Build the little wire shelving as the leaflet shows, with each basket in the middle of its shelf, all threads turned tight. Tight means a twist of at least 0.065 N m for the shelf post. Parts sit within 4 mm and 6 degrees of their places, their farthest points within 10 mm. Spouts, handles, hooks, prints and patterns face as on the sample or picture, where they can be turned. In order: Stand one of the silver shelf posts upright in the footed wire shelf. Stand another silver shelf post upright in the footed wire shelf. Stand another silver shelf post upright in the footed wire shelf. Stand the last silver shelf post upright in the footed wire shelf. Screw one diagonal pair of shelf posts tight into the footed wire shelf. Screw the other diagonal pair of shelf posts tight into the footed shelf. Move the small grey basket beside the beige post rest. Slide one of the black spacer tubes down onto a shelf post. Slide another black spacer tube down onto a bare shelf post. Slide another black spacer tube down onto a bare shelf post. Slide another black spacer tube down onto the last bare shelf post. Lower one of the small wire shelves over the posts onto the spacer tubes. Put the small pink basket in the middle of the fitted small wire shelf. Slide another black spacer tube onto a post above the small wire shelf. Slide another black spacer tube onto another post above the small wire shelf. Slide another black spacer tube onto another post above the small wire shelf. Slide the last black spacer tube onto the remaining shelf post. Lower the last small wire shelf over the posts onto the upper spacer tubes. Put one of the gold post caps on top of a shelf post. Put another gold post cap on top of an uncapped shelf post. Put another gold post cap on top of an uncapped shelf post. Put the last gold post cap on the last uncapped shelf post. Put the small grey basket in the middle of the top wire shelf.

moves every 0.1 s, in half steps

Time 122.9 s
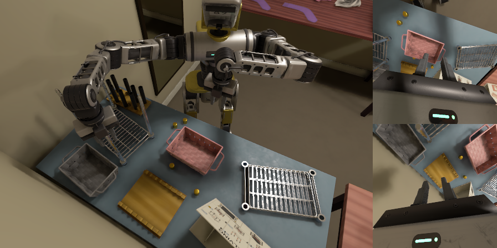C555 R429650337500600500586500551032e425616406 L525662384500600500589500454032e595621389

R479528512499496498500
R460542520496490493500
R444552524490482488500
R429556527485474484500
R420554527482466480494
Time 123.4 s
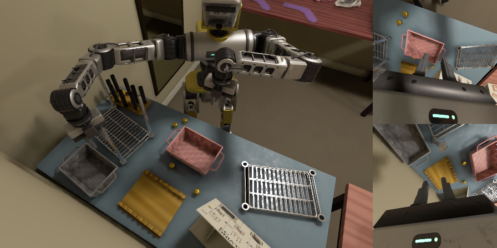C555 R414663343511599492576497565028e414625416 L525662384500600500589500454032e595621389

R416550528478460475500
R416546528476458474500
R417546530473458472500
R422548533472462475500
R434560540472472481500
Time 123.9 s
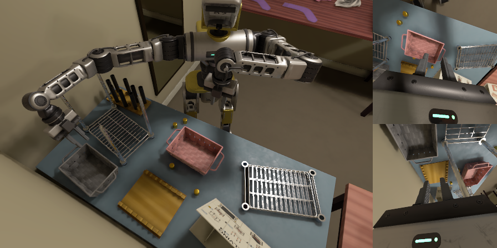C555 R392676351540589478547501588026e407636425 L525662384500600500589500454032e595621389

R449574548474484491500
R466584549482498501500
R482592547488510508500
R493598541493516512500
R498598538496520514500
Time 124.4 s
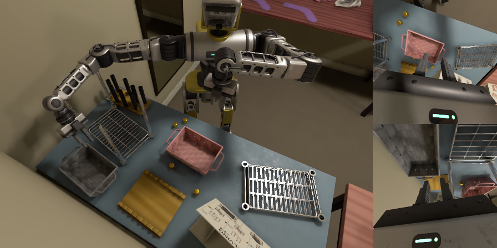C555 R385702364535587465550515585026e401645445 L525662384500600500589500454032e595621389

R502592529498520513500
R505584519499516513500
R506562507500510508500
R504540499
R503520497
